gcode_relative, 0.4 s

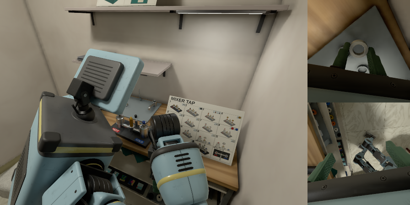R 300 -301 218, 0 0 -100, -77 -63 0, 110. L 505 684 51, 0 1 -100, 95 -30 0, 38. Base. Camera 99 -544 687, 48 72 -51, 83 -55 1

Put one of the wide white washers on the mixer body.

T2 G91 G1 X-19.9 Y-80.8 Z10.7 A0.0 B0.0 C0.0 S32.8
